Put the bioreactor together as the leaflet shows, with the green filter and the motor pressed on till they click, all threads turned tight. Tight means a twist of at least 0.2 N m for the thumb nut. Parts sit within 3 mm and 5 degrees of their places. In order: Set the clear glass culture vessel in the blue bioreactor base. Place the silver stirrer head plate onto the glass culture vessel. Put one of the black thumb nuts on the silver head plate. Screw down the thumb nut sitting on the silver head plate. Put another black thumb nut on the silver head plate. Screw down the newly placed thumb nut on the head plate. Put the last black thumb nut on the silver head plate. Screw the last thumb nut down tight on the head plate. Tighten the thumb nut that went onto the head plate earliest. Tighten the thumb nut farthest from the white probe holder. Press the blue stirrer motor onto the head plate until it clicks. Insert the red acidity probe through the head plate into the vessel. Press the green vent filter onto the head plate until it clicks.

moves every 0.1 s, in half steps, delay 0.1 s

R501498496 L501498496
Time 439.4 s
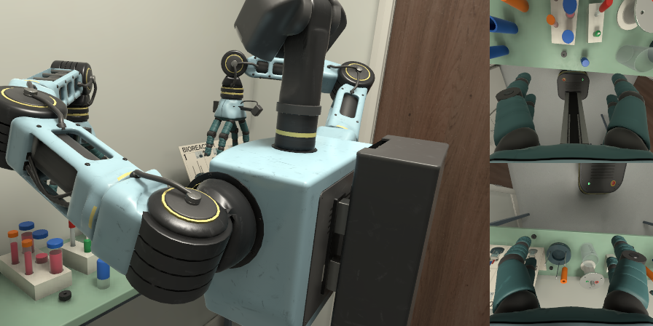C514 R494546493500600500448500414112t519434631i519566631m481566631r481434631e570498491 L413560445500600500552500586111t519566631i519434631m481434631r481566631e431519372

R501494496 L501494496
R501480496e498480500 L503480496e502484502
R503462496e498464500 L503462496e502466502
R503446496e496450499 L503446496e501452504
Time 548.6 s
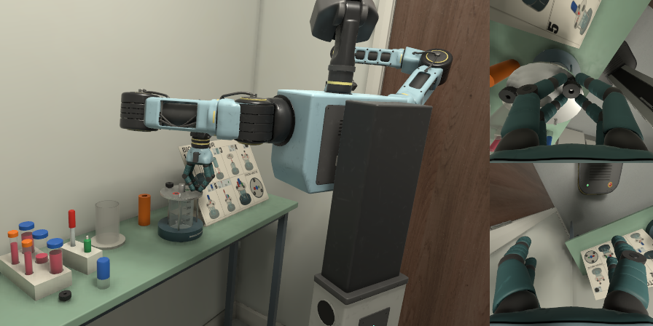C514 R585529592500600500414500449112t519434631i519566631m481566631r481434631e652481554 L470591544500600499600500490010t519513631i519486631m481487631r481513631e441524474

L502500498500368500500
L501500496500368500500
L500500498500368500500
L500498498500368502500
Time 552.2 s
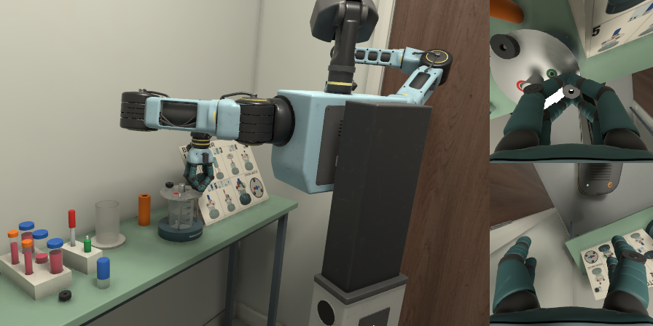C514 R585529592500600500414500449112t519434631i519566631m481566631r481434631e652481554 L470591544500600499590501544000t519500628i519493632m481497630r481506631e441524474

L500498498500634498500
L500498498500634498500e500492502
L502498498500634500500
L502498498500632500500
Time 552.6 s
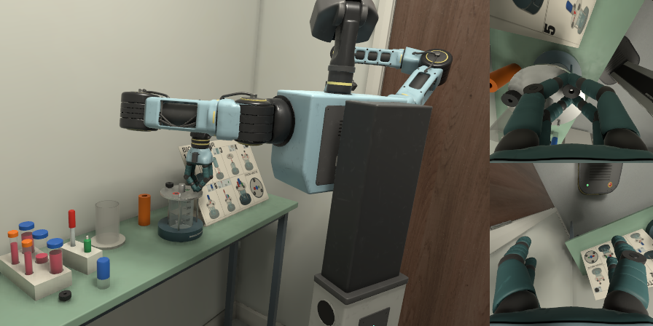C514 R585529592500600500414500449112t519434631i519566631m481566631r481434631e652481554 L470591544500600500593500463000t519500628i519493632m481497630r481506631e440524474

L502498498500632500500
L500498498500632500500
L502498498500634500500t499471476i500546451m500544452r500455452
L502498498500634500500t499479485i500539467m500536468r500462468e500494502
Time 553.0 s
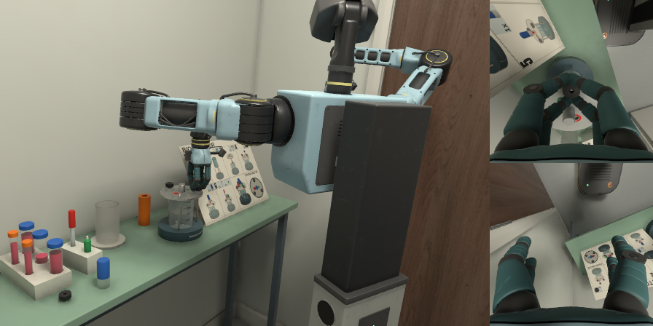C514 R585529592500600500414500449112t519434631i519566631m481566631r481434631e652481554 L470591544500600500535500406000t519500628i519493632m481497630r481506631e440523474

L502498498500626500500t499497497i500517489m500513490r500485490
L502498498500586500500t499511503i500497499m500492500r500505500
L502496498500542500500t499514504i500494500m500490501r500507500
Li500492501
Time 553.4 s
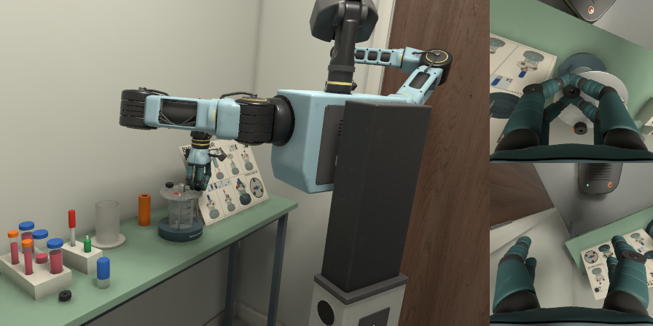C514 R585529592500600500414500449112t519434631i519566631m481566631r481434631e652481554 L470591544500600500469500405000t519505629i519494630m481493630r481508630e440523474

L501498496t500508502i500494501m500494501r500505501
Lt500502500
L498500498500492500500i500499500m500499500r500501500
L500500498500454500500t500499500
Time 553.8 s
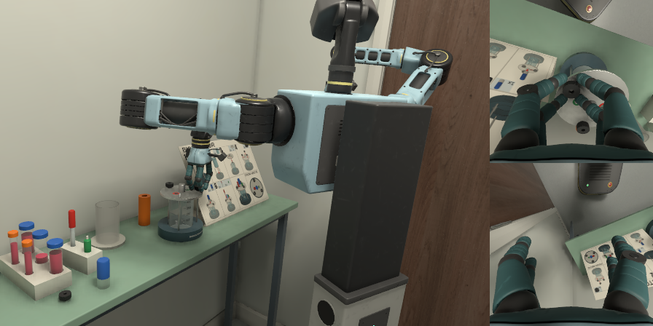C514 R585529592500600500414500449112t519434631i519566631m481566631r481434631e652481554 L470591544500600500467500406011t518514631i519486631m481486631r481513631e440522474

L500500498500412500500
L500500498500382500500
L500498498500372500500e500498502
L500498498500370500500
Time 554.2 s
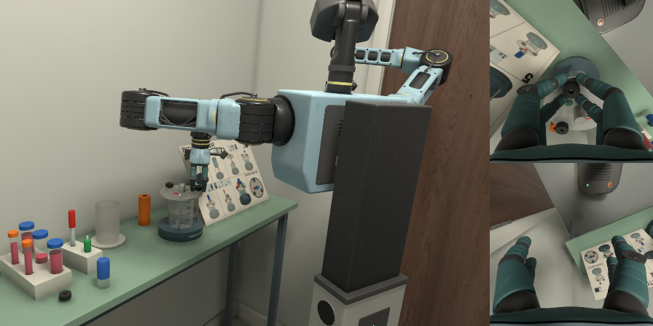C514 R585529592500600500414500449112t519434631i519566631m481566631r481434631e652481554 L470591544500600500520500402011t518514631i519486631m481486631r481514631e441523474

L500498498500370500500
L500500498500370500500
L500500498502370500500
L500500498502370500500
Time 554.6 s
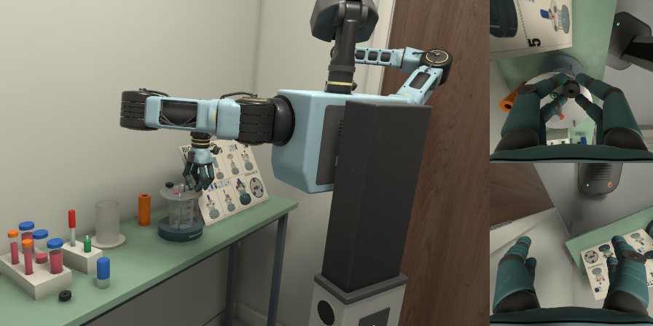C514 R585529592500600500414500449112t519434631i519566631m481566631r481434631e652481554 L470591544500600499585500448011t518514631i519486631m481486631r481514631e441523474

L501498496500370500500e500500500
L501498496500370500500
L502498498500370500500
L502500498500370500500
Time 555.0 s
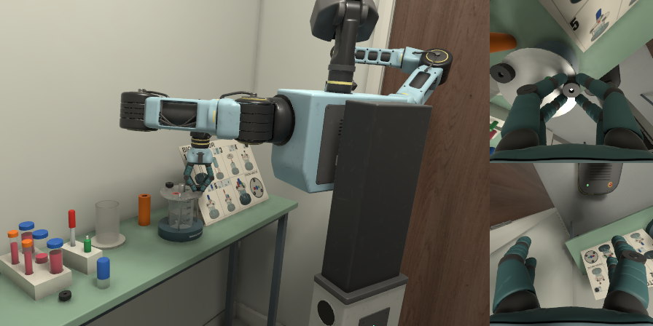C514 R585529592500600500414500449112t519434631i519566631m481566631r481434631e652481554 L470591544500600500596500527011t518514631i519486631m481486631r481514631e440524474

L500500498500370500500e500496502
L500500498500370502500
L500498498500370502500
L500498498500370500500
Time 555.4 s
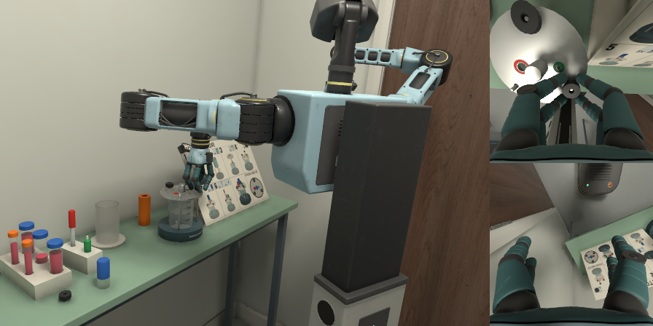C514 R585529592500600500414500449112t519434631i519566631m481566631r481434631e652481554 L470591544500600500546500589011t518514631i519486631m481486631r481514631e440524474

L500498498500370500500
L500500498500370500500
L500500498500370500500
L500500498500370500500
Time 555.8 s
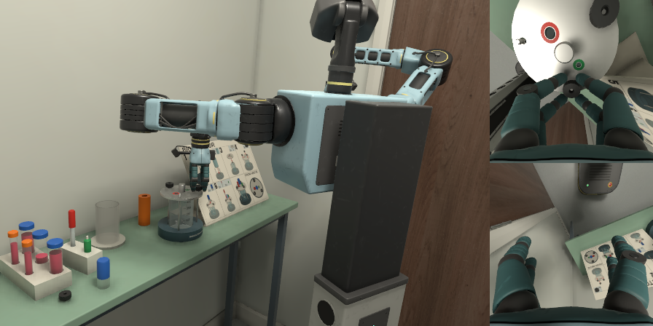C514 R585529592500600500414500449112t519434631i519566631m481566631r481434631e652481554 L470591544500600500466500594011t518514631i519486631m481486631r481514631e440525474

L500498498500370500500e500500500
L502498498500368500500
L502500498500370500500
L500500498500370500500
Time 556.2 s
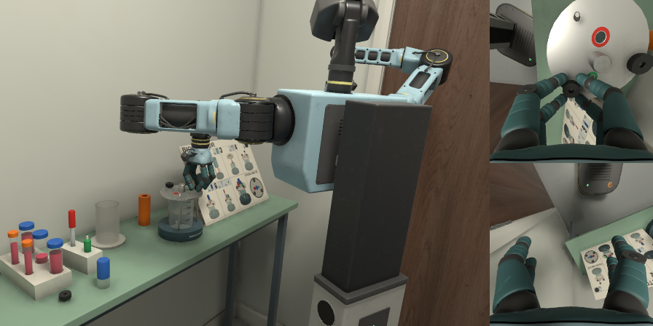C514 R585529592500600500414500449112t519434631i519566631m481566631r481434631e652481554 L470591544500600500408500539011t518514631i519486631m481486631r481514631e440525474

L500500498500384500500t500494500i500505500m500505500r500495500e500496502
L500498498500460500500
L500498498500546500500t500494500i500505500m500505500r500495500
L500498498500606500500t500495500i500505500m500505500r500495500
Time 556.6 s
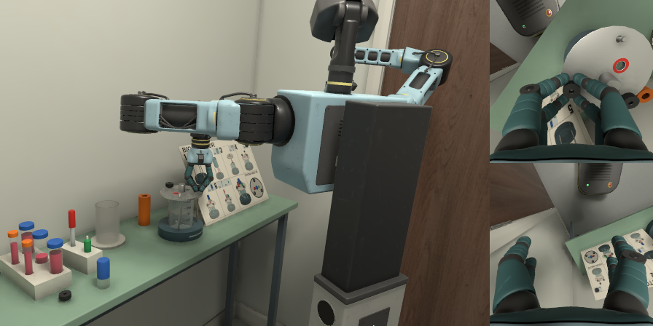C514 R585529592500600500414500449112t519434631i519566631m481566631r481434631e652481554 L470591544500600500400500490002t518509631i519490631m481490631r481510631e440525474

L500498498500626500500t500499500i500505500m500505500r500495500
L500500498500630500500t500492496i500511495m500511495r500489495
L500500498500630500500t500478487i500532479m500531479r500469479
L500500498500632500500t500467475i500544459m500543459r500456459e500492502
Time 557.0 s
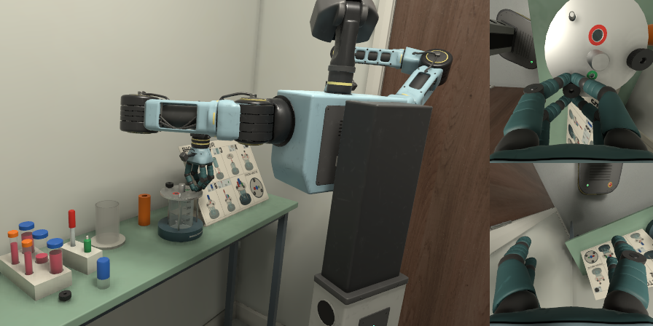C514 R585529592500600500414500449112t519434631i519566631m481566631r481434631e652481554 L470591544500600500422500562000t519505631i519494631m481495631r481506631e440525474

L500498498500632500500t500466472i500545452m500544453r500455453
L500498498500630500500
L501498496502630500500
L501498496502630500500
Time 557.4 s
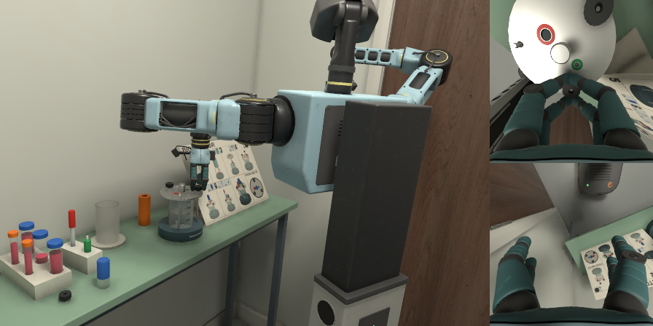C514 R585529592500600500414500449112t519434631i519566631m481566631r481434631e652481554 L470591544500600499493501600000t519503629i519494631m481496630r481505630e441524474

L500498498500630500500m500543454
L500498498500630500500
L500498498500630500500e500490502
L500498498500630500500t499468474
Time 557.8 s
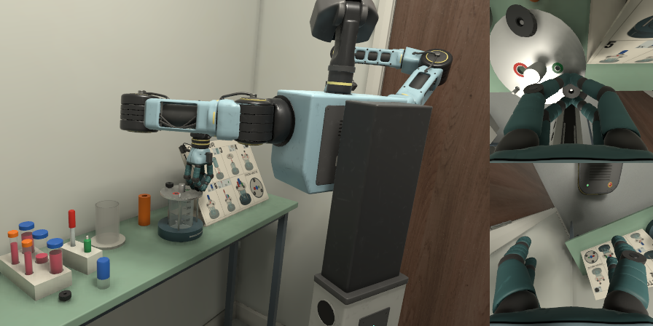C514 R585529592500600500414500449112t519434631i519566631m481566631r481434631e652481554 L470591544500600500568500574000t519503629i519494631m481496630r481505630e440525474

L502498498500630500500
L500498498500632500500
L500498498500632500500
L500498498500630500500
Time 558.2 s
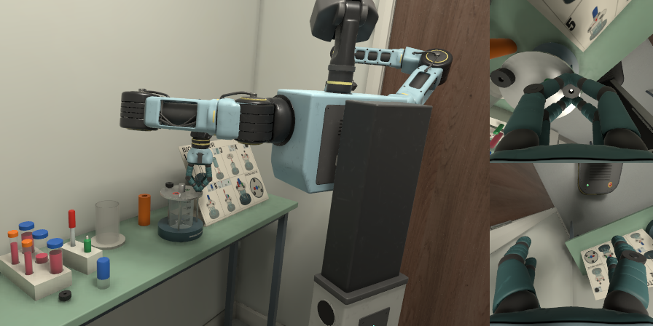C514 R585529592500600500414500449112t519434631i519566631m481566631r481434631e652481554 L470591544500600500600500500000t519501629i519495630m481496630r481505630e441523474

L500496498500630500500
L500496498500630498500e500492502
L500498498500630498500
L500498498500630500500
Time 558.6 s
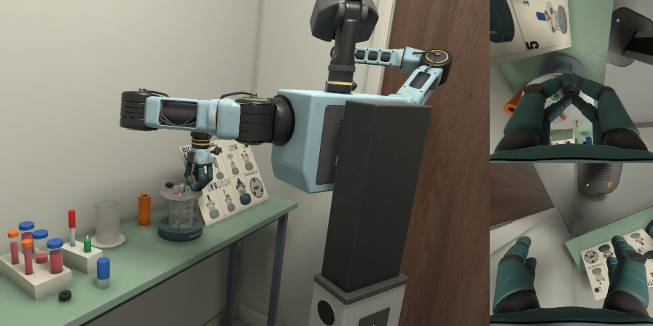C514 R585529592500600500414500449112t519434631i519566631m481566631r481434631e652481554 L470591544500600500569500427000t519501628i519494631m481496630r481505630e441523474

L500498498500630500500t500471476i500546452m500543455r500456454
L500498498500630500500t500479484i500539467m500535469r500463468
L500498498500624500500t500497497i500516489m500513491r500486490
L502498498500586500500t500511503i500496499m500493501r500506500
